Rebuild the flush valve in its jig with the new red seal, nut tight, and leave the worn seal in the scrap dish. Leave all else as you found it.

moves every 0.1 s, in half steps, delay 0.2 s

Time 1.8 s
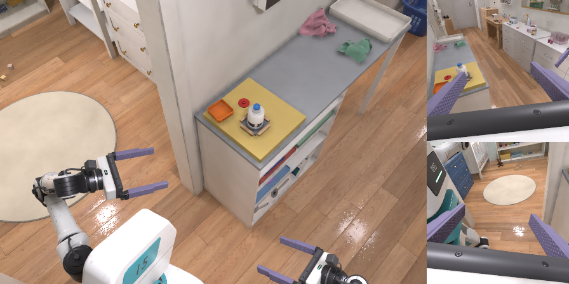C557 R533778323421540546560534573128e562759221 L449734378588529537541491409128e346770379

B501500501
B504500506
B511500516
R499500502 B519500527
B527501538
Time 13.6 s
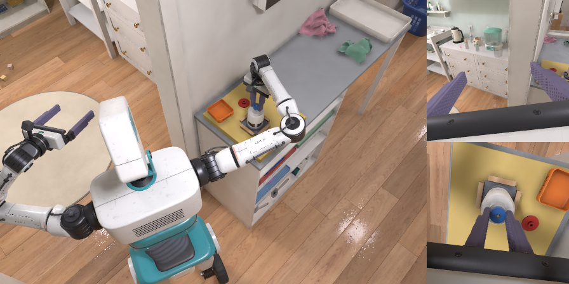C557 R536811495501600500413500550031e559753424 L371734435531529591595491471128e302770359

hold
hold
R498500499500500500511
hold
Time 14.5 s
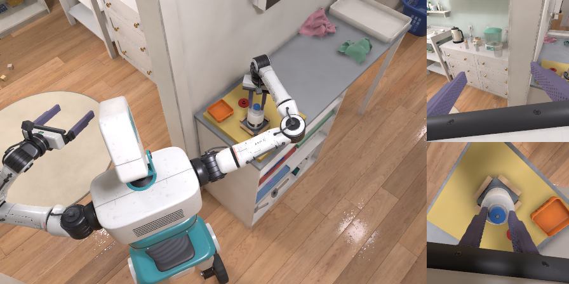C557 R536811495500600500403500525042e559753424 L371734435531529591595491471128e302770359

R502500501500546500500
R500500500500584500500
R500500500500600500500
R500500500500604500500
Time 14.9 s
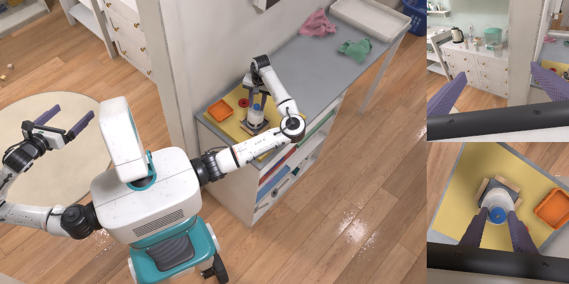C557 R536811495500600500417500556042e559752424 L371734435531529591595491471128e302770359

R500498500500604500500
R500500500500604500500
R500500500500604500500
R500500500500604500500
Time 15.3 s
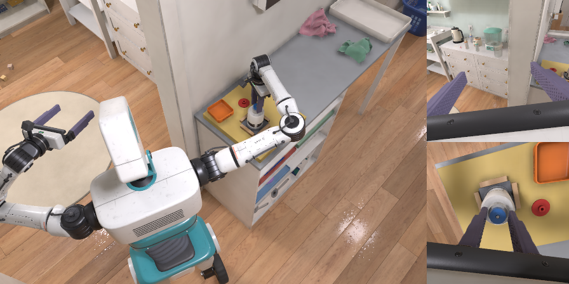C557 R536811495500600500481500598042e558749423 L371734435531529591595491471128e302770359

R500500500502604501500
R500500500500604500500
R500500500500604500500
R501500503500604500500
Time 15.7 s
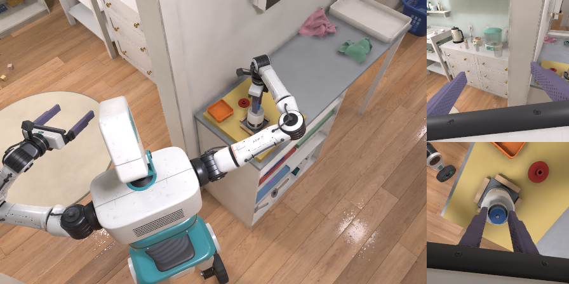C557 R536811494500600499557500582042e557745423 L371734435531529591595491471128e302770359

R500500500500604500500
R500500500500604500500
R500500500500604500500
R500498500500604500500
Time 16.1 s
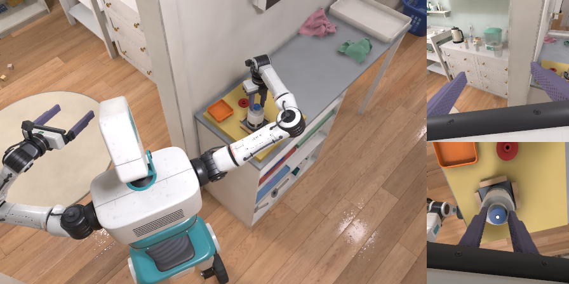C557 R536811495500600499599500517042e555740422 L371734435531529591595491471128e302770359

R500500500500604500500
R500500500501604498500
R500500500501604498500
R500500500502604501500
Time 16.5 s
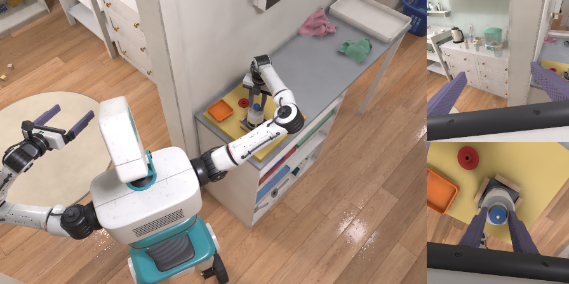C557 R536811495500600500581500441042e552734422 L371734435531529591595491471128e302770359

R500500500502604501500
R500500500500604500500
R500500500500602500500
R500498500500602500500
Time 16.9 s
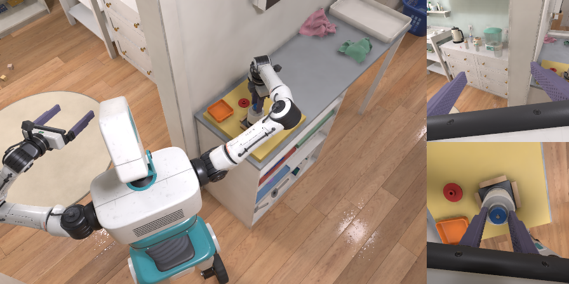C557 R536811495500600500515500401042e547727422 L371734435531529591595491471128e302770359

R500498500500604500500
R500500500500598500500e474476505
R500500500500560500500
R500500500
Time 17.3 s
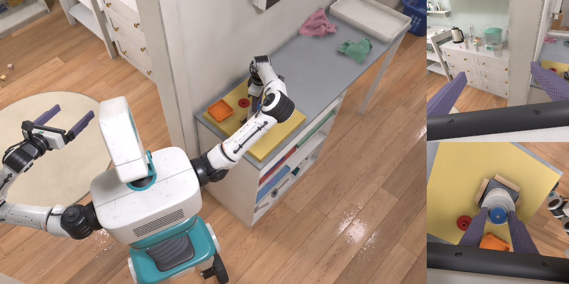C557 R536811495501600500441500419042e541720423 L371734435531529591595491471128e302770359

R500500500499502502500
hold
hold
R500500500500500500460
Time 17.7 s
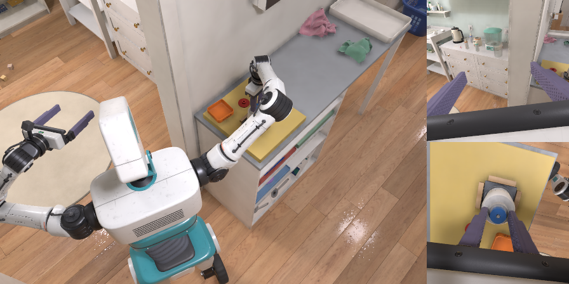C557 R536811495500600500434500424042e541720424 L371734435531529591595491471128e302770359

R500500500501500498460
R500500500501500498460
R500500500500500500460
hold
hold
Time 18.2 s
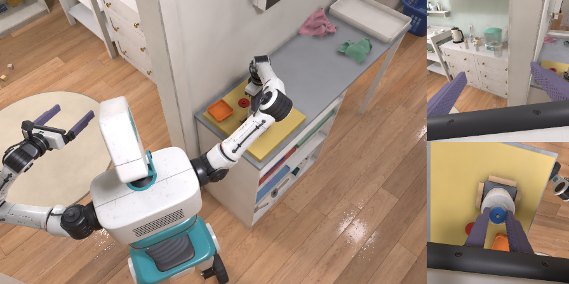C557 R536811495500600500434500424031e541719424 L371734435531529591595491471128e302770359

R500500500500492500500
R500500500500456500500
R500500500500418500500
R500500500500402500500
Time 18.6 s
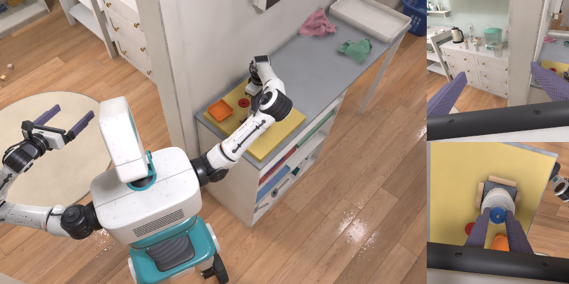C557 R536811495500600500440500420031e542721423 L371734435531529591595491471128e302770359

R500500500500398500500
R500500500500398500500
R500500500500398500500
R500500500499398502500
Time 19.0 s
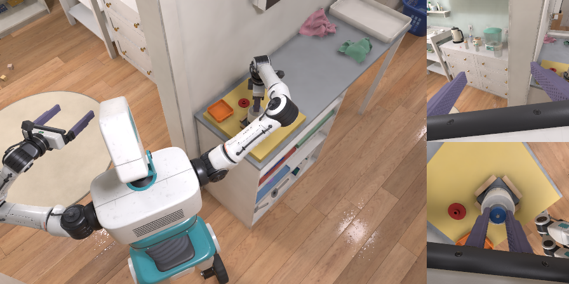C557 R536811495500600500519500402031e548728422 L371734435531529591595491470128e302770359

R500500500499398502500
R500500500500398500500
R499500502500398500500
R499500502500400500500
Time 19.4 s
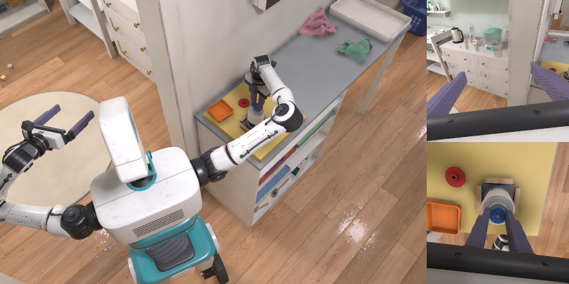C557 R536811494500600500583500444031e553735422 L371734435531529591595491470128e302770359

R500500500500400500500
R500500500500398500500
R500500500500398500500
R500500500500398500500
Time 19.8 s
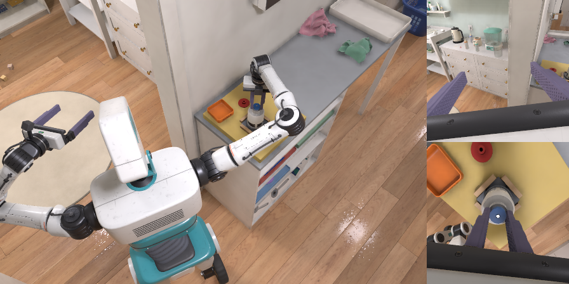C557 R536811494500600500600500508031e556741422 L371734435531529591595491470128e302770359

R500500500500398500500
R499500502500398500500
R497500501500398500500
R498500499500398500500
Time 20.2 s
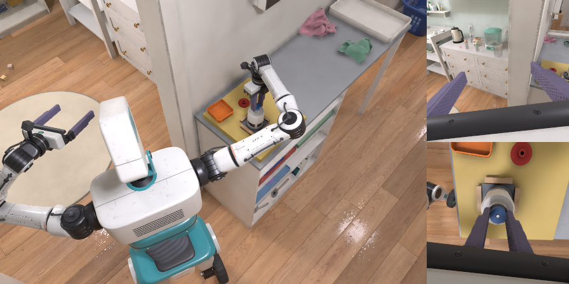C557 R536811494500600500566500576031e557746423 L371734435531529591595491470128e302770359

R498500499500398500500
R500502500499398502500
R500502500499398502500
R498500499500398500500
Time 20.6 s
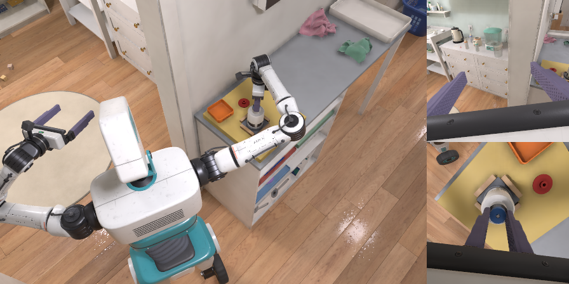C557 R536811495500600500484500599031e559750423 L371734435531529591595491470128e302770359

R498500499500398500500
R498500499500398500500
R498500499500404500500
R500500500500440500500
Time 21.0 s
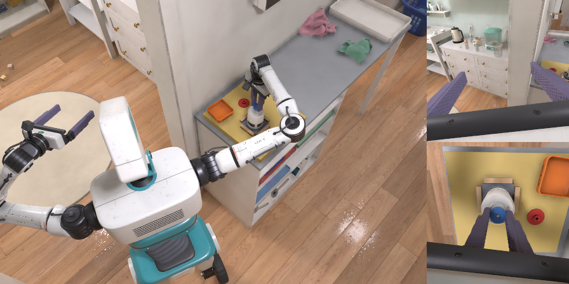C557 R536811495500600500425500567031e559752424 L371734435531529591595491470128e302770359

hold
hold
hold
R500500500500500500511
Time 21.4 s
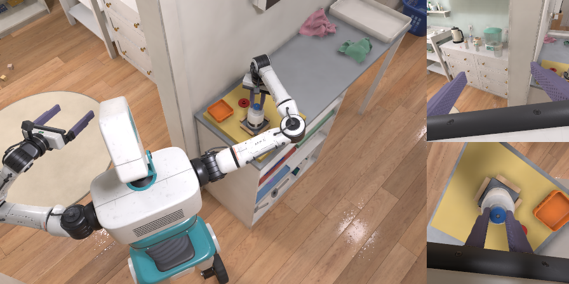C557 R536811495501600500407500536031e559753424 L371734435531529591595491471128e302770359

hold
hold
hold
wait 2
R500500500500524500500
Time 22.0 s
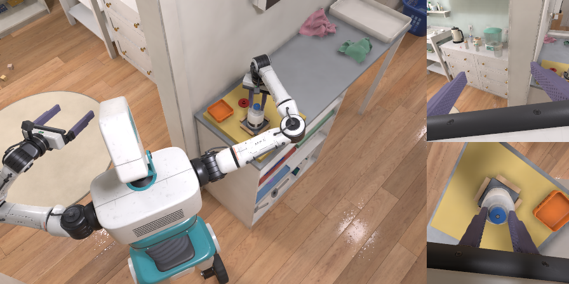C557 R536811495501600500407500536042e559753424 L371734435531529591595491471128e302770359

R500500500500564500500
R500500500500592500500
R500500500500600500500
R500500500500602500500
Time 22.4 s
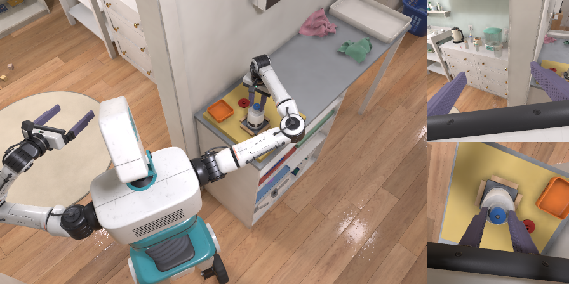C557 R536811494501600500429501571042e559752424 L371734435531529591595491471128e302770359

R500500500502602501500
R500500500502602501500
R500500500500602500500
R499500502499602502500
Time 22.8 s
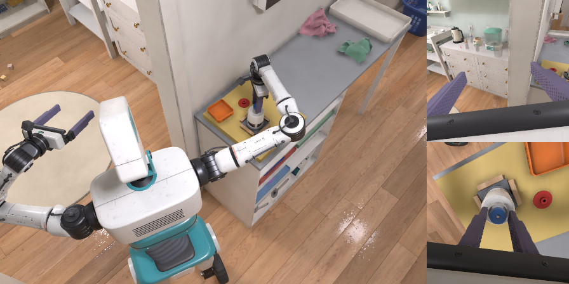C557 R536811494500600500499500600042e558749423 L371734435531529591595491471128e302770359

R499500502500602500500
R500500500500602500500
R500500500502602501500
R500498500502602501500
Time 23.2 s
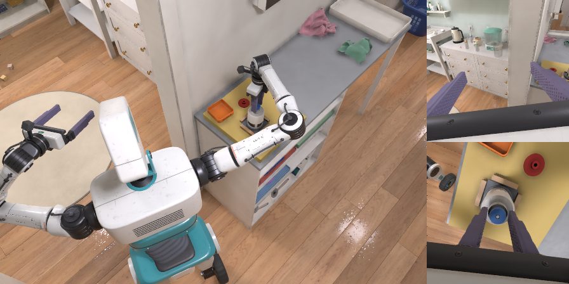C557 R536811495500600499569500572042e557745423 L371734435531529591595491471128e302770359

R500500500500602500500
R500500500500602500500
R500500500500600500500
R500500500500600500500
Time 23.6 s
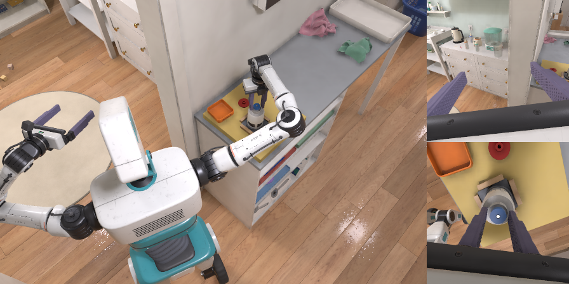C557 R536811495500600500600500493042e555739422 L371734435531529591595491471128e302770359

R500500500500602500500
R500500500500602500500
R500500500500602500500
R500500500500602500500e485476501
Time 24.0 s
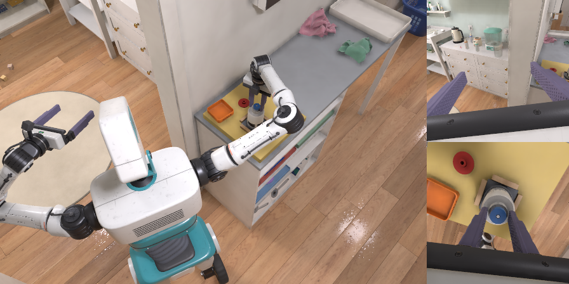C557 R536811495500600500573500432042e552733422 L371734435531529591595491471128e302770359

R500498500500602500500
R500500500500602500500
R500500500500600500500
R500500500500600500500
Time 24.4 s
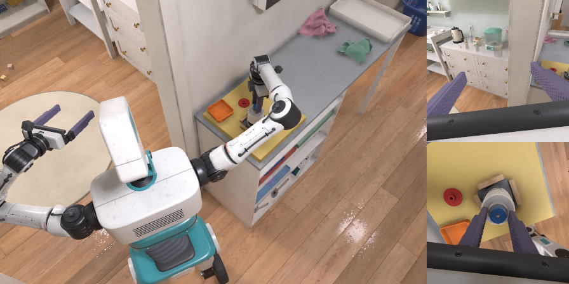C557 R536811495500600500504500400042e548727422 L371734435531529591595491471128e302770359

R500500500500602500500
R500500500500578500500
R500500500500536500500
hold
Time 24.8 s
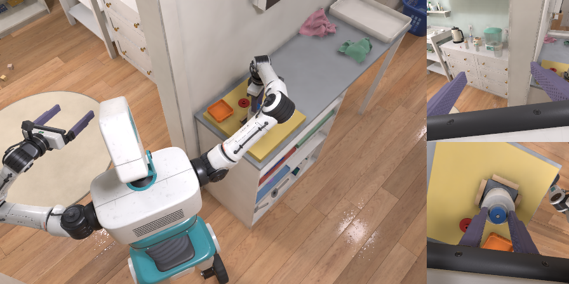C557 R536811495500600500438500421042e542720423 L371734435531529591595491471128e302770359

R500500500500500500500
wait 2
R500500500500500500460
R500500500500500500460
R500500500500500500460
hold
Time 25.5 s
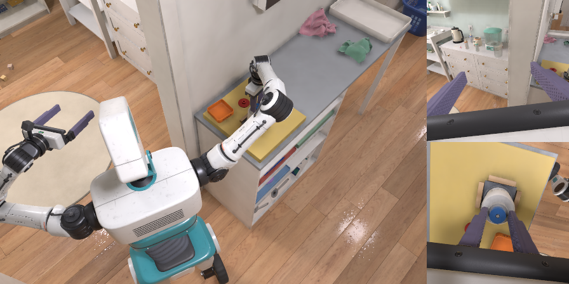C557 R536811495500600500435500424042e541720423 L371734435531529591595491471128e302770359

R500500500500500500490
R500500500500500500490
R500500500500476500490
R500500500500436500500
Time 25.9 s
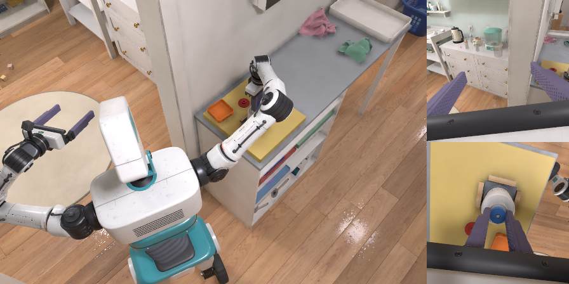C557 R536811495500600500435500424030e541720423 L371734435531529591595491471128e302770359

R500498500500408500500
R500498500500400500500
R500498500502398501500
R500500500502398501500
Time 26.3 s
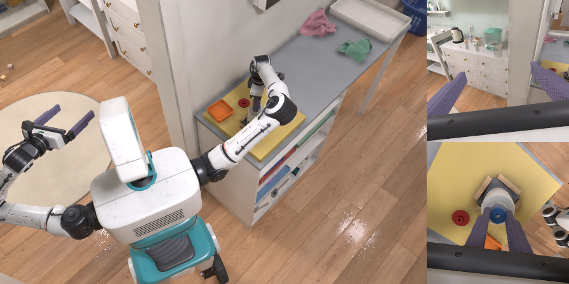C557 R536811495500600500491500400030e546726423 L371734435531529591595491470128e302770359

R500500500500398500500
R500500500500398500500
R500500500500398500500
R499500502500398500500
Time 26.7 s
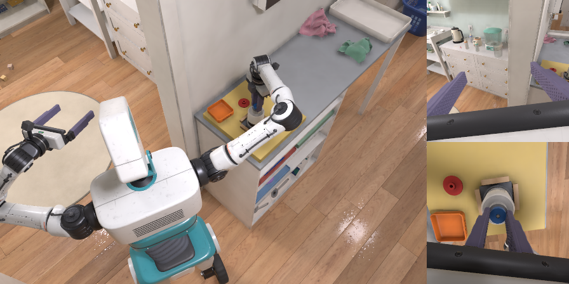C557 R536811494500600500563500423030e552733422 L371734435531529591595491470128e302770359

R499498502499398502500
R500500500499398502500
R500500500502398501500
R498500499502398501500
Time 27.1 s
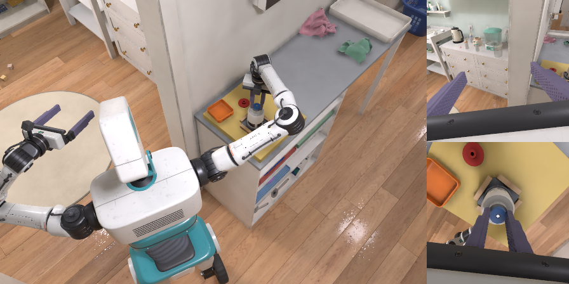C557 R536811495500600499599500489030e555739422 L371734435531529591595491470128e302770359

R499500502500398500500
R499500502500398500500
R500500500500398500500
R498500499499398502500
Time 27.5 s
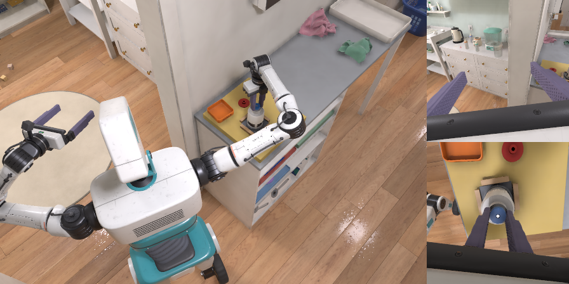C557 R536811495500600500578500562030e557744422 L371734435531529591595491470128e302770359

R498500499499398502500
R498500499500398500500
R498500499500398500500
R498500499500398500500
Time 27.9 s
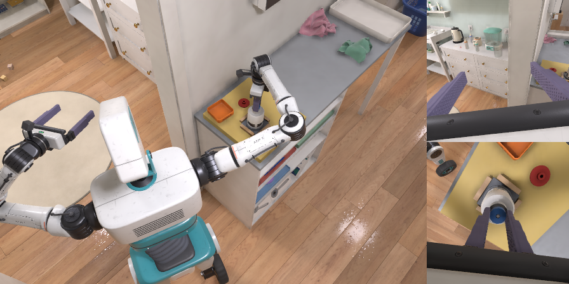C557 R536811495500600500502500600030e558749423 L371734435531529591595491470128e302770359

R500500500500398500500
R500500500498398499500
R498500499498398499500
R498500499500398500500
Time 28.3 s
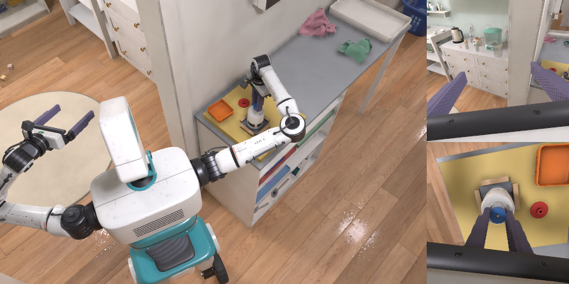C557 R536811495500600500439500579030e559752423 L371734435531529591595491470128e302770359

R500500500500422500500
R500500500500464500500
R500500500500490500500
hold
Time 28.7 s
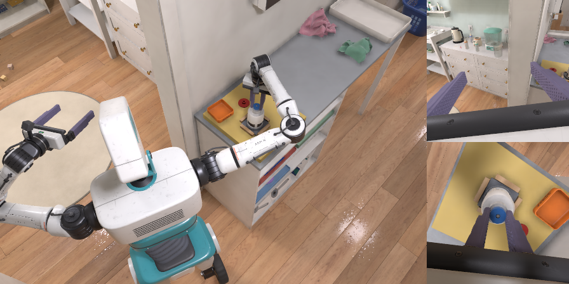C557 R536811495500600500407500536030e559753424 L371734435531529591595491471128e302770359

hold
R500500500500502500512
hold
hold
hold
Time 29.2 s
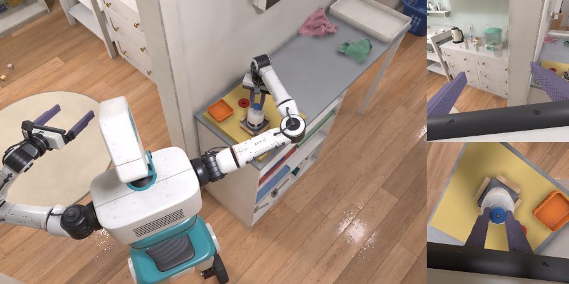C557 R536811495500600500406500535030e559753424 L371734435531529591595491471128e302770359

hold
hold
R500500500500522500500
R500500500500564500500
R500500500500592500500
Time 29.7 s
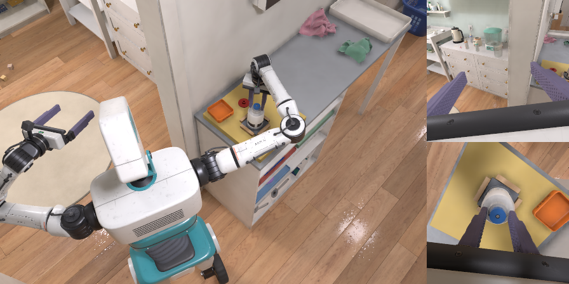C557 R536811495500600500407500538042e559753424 L371734435531529591595491471128e302770359

R500498500500600500500
R500498500500602500500
R500500500500604500500
R500502500500602500500
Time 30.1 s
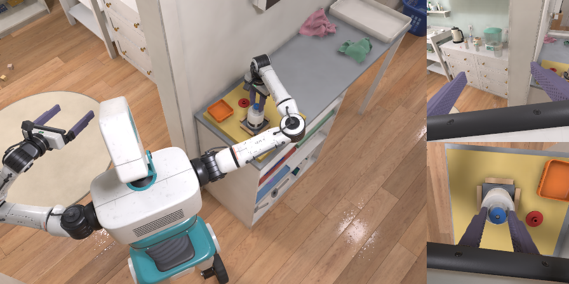C557 R536811495500600500452500588042e559751423 L371734435531529591595491471128e302770359

R499500502502602501500
R500498500502602501500
R500500500500602500500
R500500500500602500500
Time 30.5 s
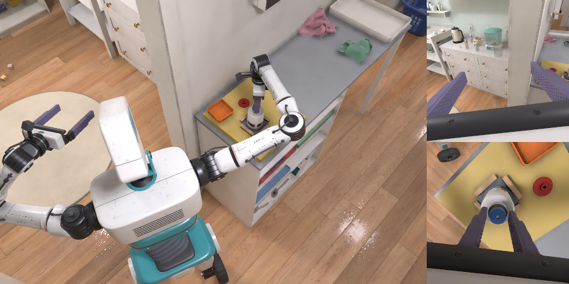C557 R536811495500600500528500596042e558747423 L371734435531529591595491471128e302770359

R500500500500602500500
R500500500500602500500
R500500500502602501500
R500498500502602501500e495482496
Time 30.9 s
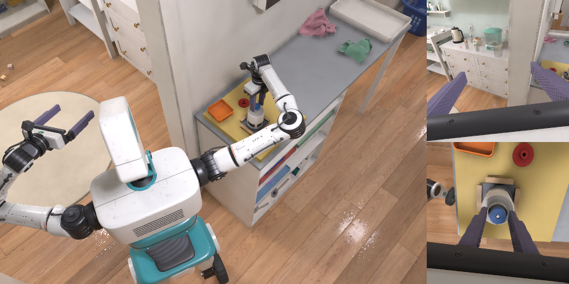C557 R536811494500600499587500549042e556743423 L371734435531529591595491471128e302770359

R500500500500602500500
R500500500500602500500
R499500502500602500500
R500500500500602500500
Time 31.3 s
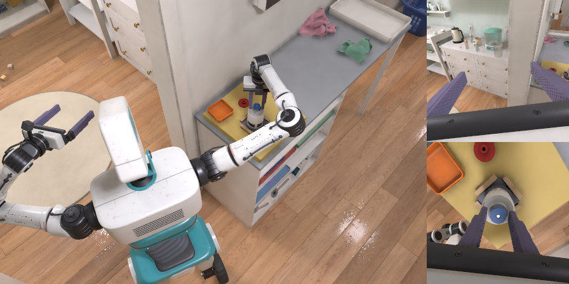C557 R536811495500600500596500473042e555738422 L371734435531529591595491471128e302770358

R500500500500602500500
R500500500500602500500
R500500500500602500500
R500500500500600500500
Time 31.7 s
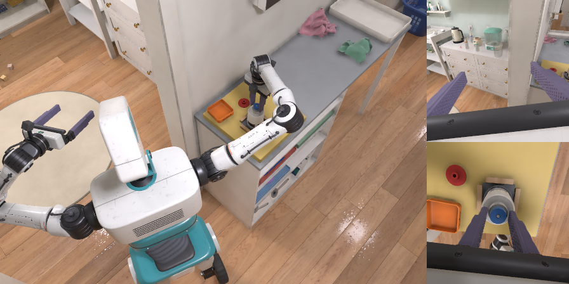C557 R536811495500600500550500413042e551731422 L371734435531529591595491471128e302770358

R500498500500600500500
R500500500500602500500
R500500500500602500500
R500500500500578500500
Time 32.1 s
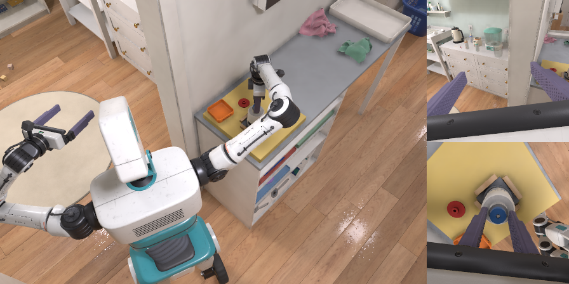C557 R536811495500600500475500403042e545724423 L371734435531529591595491471128e302770358

R500500500500538500500
hold
hold
R500500500500498500460
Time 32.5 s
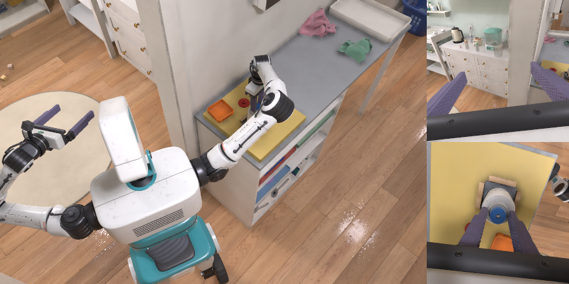C557 R536811495500600500434500425042e542721423 L371734435531529591595491471128e302770358

R500498500500498500460
R498500499500500500460
R500500500
R500500500
R500500500500500500490
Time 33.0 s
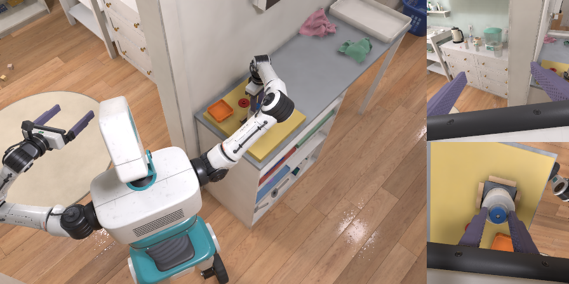C557 R536811495500600500435500424033e542721423 L371734435531529591595491471128e302770358

R500500500500492500490
R500500500500456500490
R500500500500420500500
R500498500502404501500
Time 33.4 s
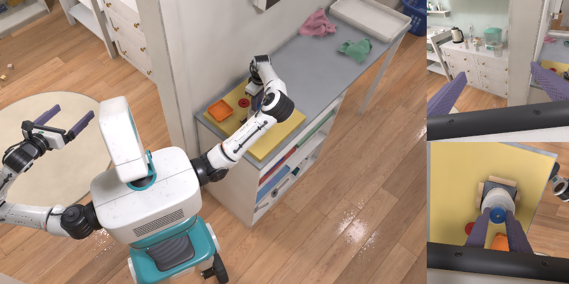C557 R536811495500600500440500420031e543722423 L371734435531529591595491471128e302770358

R500498500502400501500
R500500500500398500500
R500500500500400500500
R500500500500400500500
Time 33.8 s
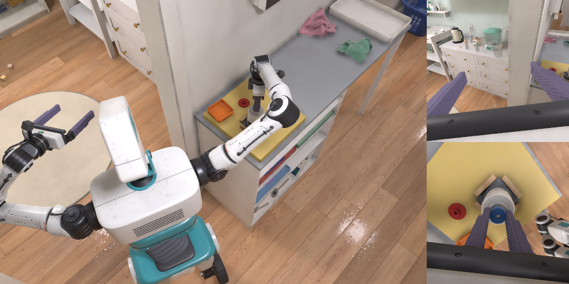C557 R536811494500600500509500400031e549729422 L371734435531529591595491470128e302770358

R500500500502400501500
R499500502502400501500
R499500502500400500500
R499500502500400500500
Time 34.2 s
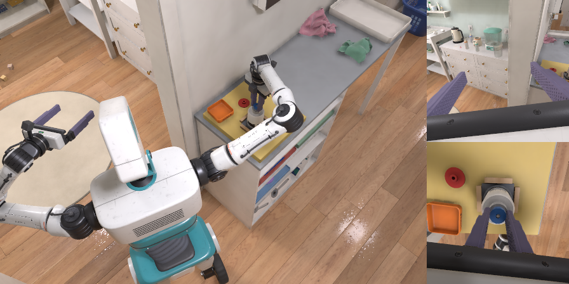C557 R536811494500600500575500434031e553735422 L371734435531529591595491470128e302770358

R499500502499398502500
R500500500499398502500
R500500500502400501500
R498500499500400500500
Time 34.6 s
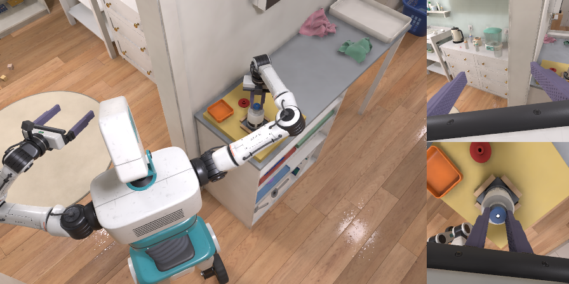C557 R536811495500600499600500505031e556741422 L371734435531529591595491470128e302770358

R499500502500400500500
R499500502499400502500
R500500500499400502500
R498500499500398500500
